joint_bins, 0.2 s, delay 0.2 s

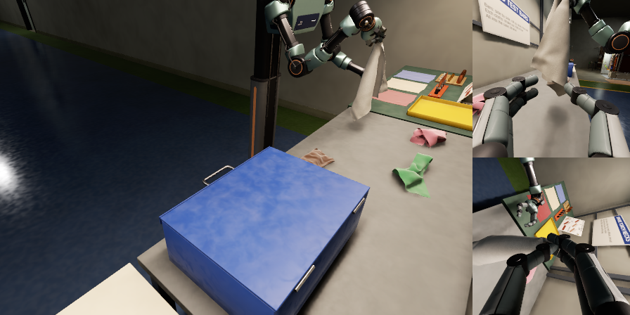R joints 29 1 112 68 -108 -24, 499 -36 1246, 9 88 -47, 35 42 84, 0, tips 0 2 142, 12 2 147, -12 5 148. L joints 7 16 64 117 -85 -19, 485 151 1003, 25 -96 14, -97 -26 0, 40, tips 0 29 145, 12 -28 146, -12 -29 146. Torso joints 849. Base. Camera 896 -1427 1458, -56 63 -54, 75 66 0

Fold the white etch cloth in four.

127 127 130 126 128 109 0 128 128 128 128 128 128 128 128 128 128 128 128 128 128 128 81 128 128 128 128 128 128 128 128 128 128 128 128 128
